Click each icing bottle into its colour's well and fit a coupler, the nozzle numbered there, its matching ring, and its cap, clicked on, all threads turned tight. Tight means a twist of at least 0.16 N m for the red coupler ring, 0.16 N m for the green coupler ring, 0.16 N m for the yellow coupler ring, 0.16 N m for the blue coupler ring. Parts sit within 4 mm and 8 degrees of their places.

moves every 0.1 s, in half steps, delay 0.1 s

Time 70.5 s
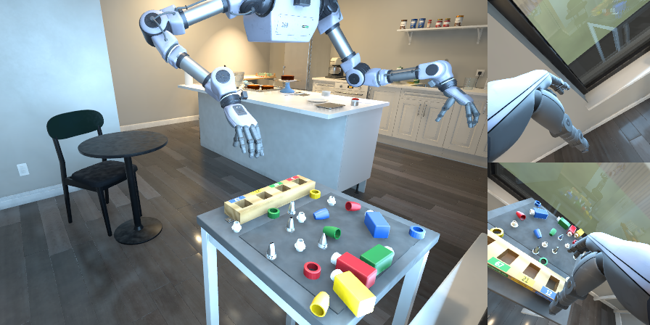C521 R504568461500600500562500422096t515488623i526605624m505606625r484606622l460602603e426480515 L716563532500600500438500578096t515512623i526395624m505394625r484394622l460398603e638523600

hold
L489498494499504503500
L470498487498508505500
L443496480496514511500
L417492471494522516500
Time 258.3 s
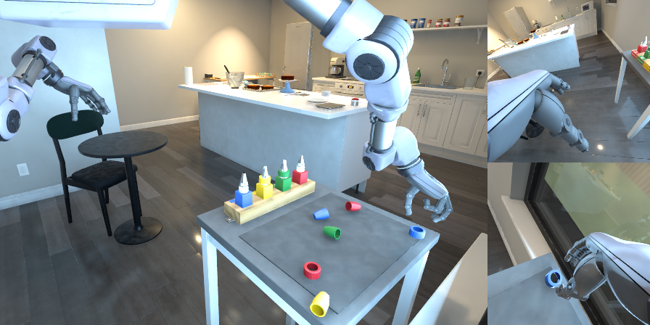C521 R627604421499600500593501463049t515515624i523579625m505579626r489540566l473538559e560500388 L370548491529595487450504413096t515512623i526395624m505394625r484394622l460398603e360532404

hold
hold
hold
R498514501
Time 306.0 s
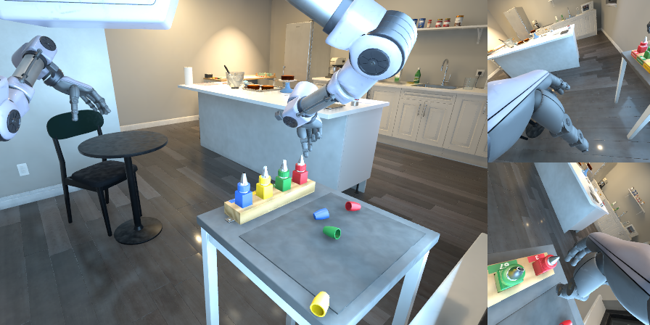C521 R556577475521597493531500595048t515515624i523579625m505578625r489540566l473538559e561496382 L370548491529595487450503413096t515512623i526395624m505394625r484394622l460398603e360532404

R510502401484526464500
R509504402481528462500
R509506402479528463500
R509512404477526464500
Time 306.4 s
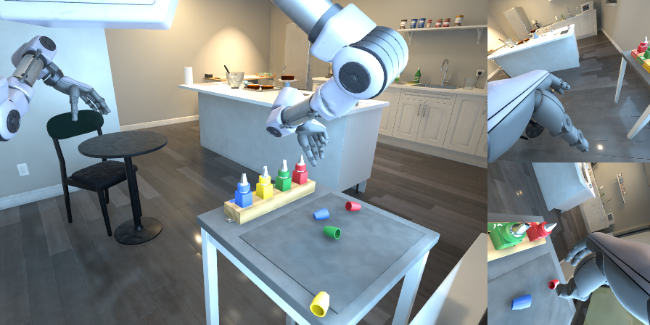C521 R559576454542588477549500587048t515515624i523579625m505578625r489540566l473538559e546506369 L370548491529595487450503413096t515512623i526395624m505394625r484394622l460398603e360532404

R512518405476528465500
R510528414475526469500
R509540423474524472500
R509558432476522476500
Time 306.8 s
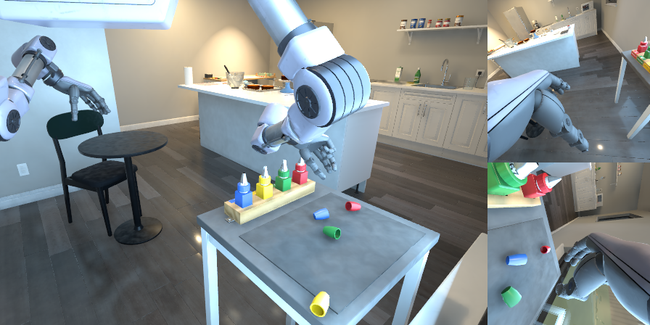C521 R562580434554570454565500576048t515515624i523579625m505578625r489540566l473538559e530515363 L370548491529595487450503413096t515512623i526395624m505394625r484394622l460398603e360532404

R509572441479520477500
R508580450479518479500
R505584458481518482500
R505574472486514489500
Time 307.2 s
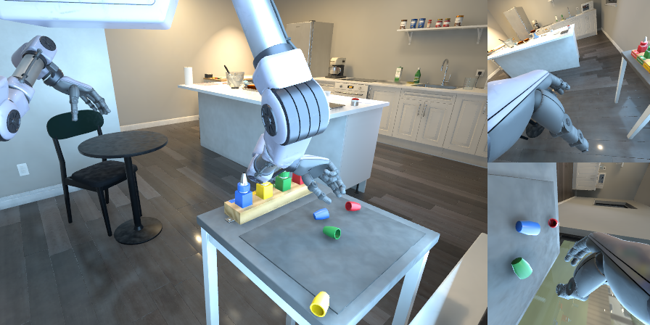C521 R564595421557552436575500566048t515515624i523579625m505578625r489540566l473538559e518525370 L370548491529595487450503413096t515512623i526395624m505394625r484394622l460398603e360532404

R502556486490508493500
R501532493
R501514497
hold
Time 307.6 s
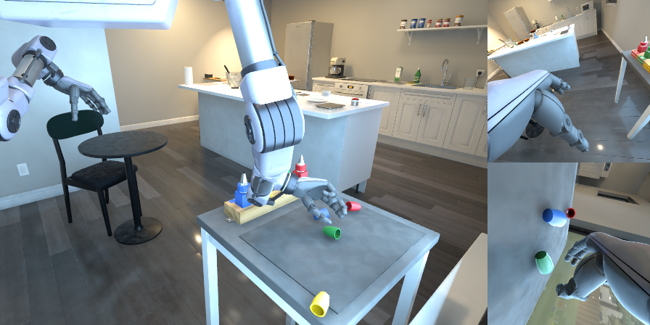C521 R564605418555545430578500562048t515515624i523579625m505578625r489540566l473538559e514528376 L370548491529595487450503413096t515512623i526395624m505394625r484394622l460398603e360532404

hold
R500512500501498502500
R499526498501496502500
R499538498501496502500t500506500i500497500m500497500r500500499
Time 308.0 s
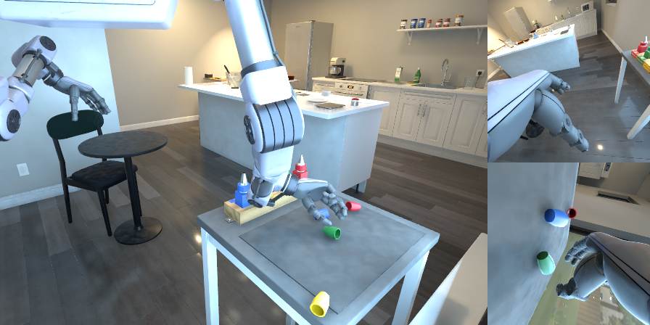C521 R564606418556546431578500563048t515515624i523579625m505578625r489540566l473538559e514529377 L370548491529595487450503413096t515512623i526395624m505394625r484394622l460398603e360532404

R500544500502496504500t500501500i500499500m500499500r500499500
R498540501t500502500i500499500m500499500r500499500
R497530499t500509499i500495500m500495499r500500499l500500499
R498516501t500501500i500499500m500499500r500501500l500500501
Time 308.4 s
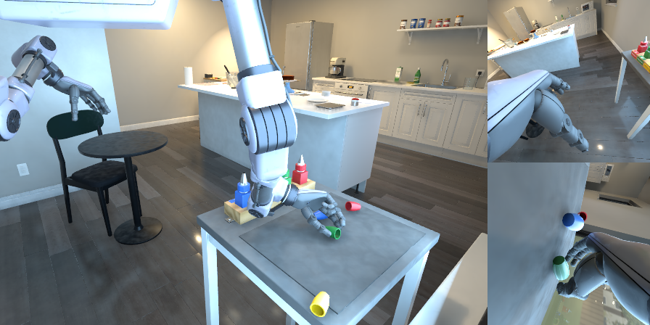C521 R564615418556547432576501564044t515518624i523577625m505577625r489539566l473538559e511531381 L370548491529595487450503413096t515512623i526395624m505394625r484394622l460398603e360532404

Rt500504500i500497500m500497500l500500501
Rt500496501i500501500m500501501r500500501l500500501
hold
Rt499500500i500499500m500499500
Rt500505500i500495500m500495500
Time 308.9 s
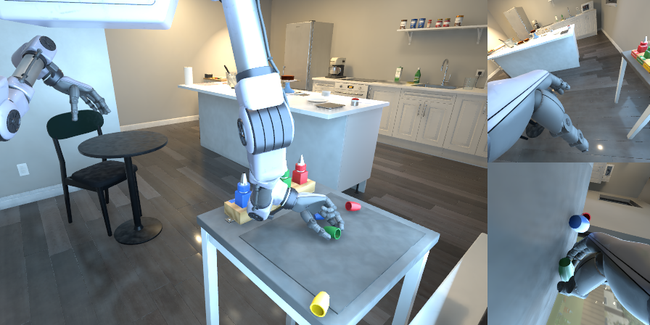C521 R564616418556547432576501564040t515520625i523575625m505574625r489540566l473538560e511531382 L370548491529595487450503413096t515512623i526395624m505394625r484394622l460398603e360532404

Rt500506500
Rt500505500i500495500m500495500
Rt500505500i500495500m500495500
Rt500505500i500495500m500495500
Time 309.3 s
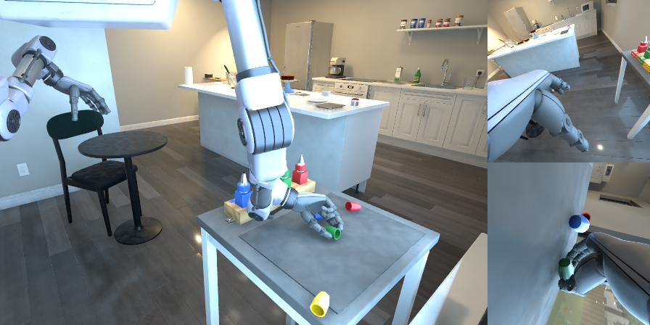C521 R564616418556547432576501564028t515526625i522569625m505568625r489540566l473538560e511531382 L370548491529595487450503413096t515512623i526395624m505394625r484394622l460398603e360532404

Rt500500499i500499500m500498500
Rt501507498i500498499m500497498r500500499l500500499
Rt501514496i500495498m500495497r500500497l500500497
Rt502519495i499492498m500493497
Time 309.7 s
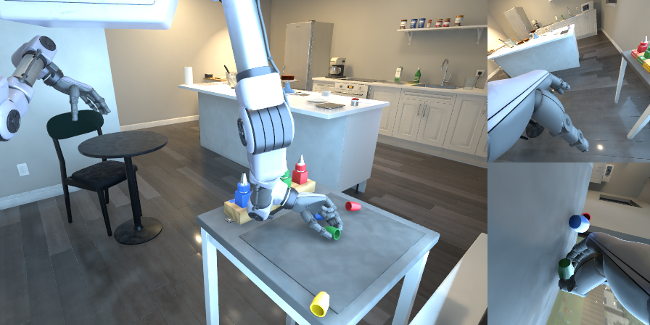C521 R564616418556547432576501564026t515527624i522568625m505567625r489540565l473538559e511531382 L370548491529595487450503413096t515512623i526395624m505394625r484394622l460398603e360532404

R500498500r500500497
R500484500m500492497r500500497l500500498
R499466503503502501500l500500498
R494454516510504508500t501516495r500500497l500500498
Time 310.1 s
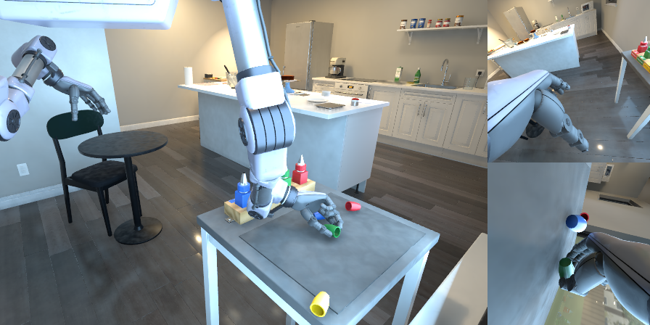C521 R564613418556548432577501564025t515528624i522567625m505567625r489540561l473538556e512530379 L370548491529595487450503413096t515512623i526395624m505394625r484394622l460398603e360532404

R487448534521508517500r500500497l500500498
R480444553533514525500
R475442566544518531500r500501497l500501498
R470444570553520535500
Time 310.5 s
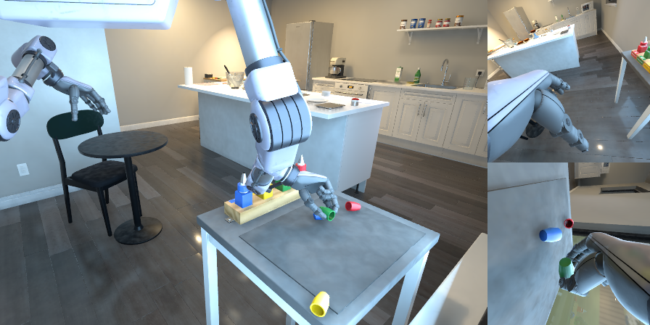C521 R559602429540571442582500557024t515528624i522567625m505567625r489540558l473538554e520525373 L370548491529595487450503413096t515512623i526395624m505394625r484394622l460398603e360532404

R471450568558522536500
R471452568562522536500r500501499l500501498
R470452566566522534500
R470454564567524531500
